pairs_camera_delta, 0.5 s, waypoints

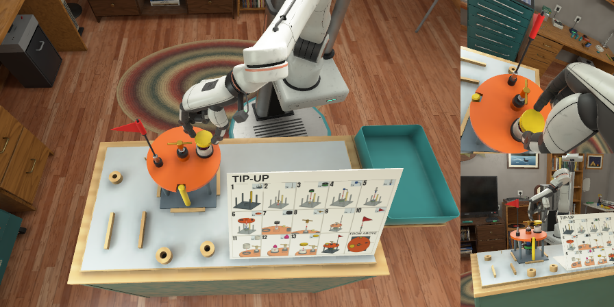R -75 -50 791, -5 60 79, -95 -28 15, 27, tips 22 33 176, 22 99 178, 9 64 89, -14 61 79, -31 59 72. Camera 892, -1 -49 -87

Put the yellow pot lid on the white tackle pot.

position x=-2 y=+10 z=+11 rotation rx=-0.2 ry=-0.1 rz=-0.2 grip=-15 thumb thumb_x=+1 thumb_y=+11 thumb_z=-2 index index_x=+1 index_y=-10 index_z=-2 middle middle_x=+0 middle_y=-1 middle_z=+0 ring ring_x=-1 ring_y=+0 ring_z=+0 little little_x=+1 little_y=-1 little_z=+0
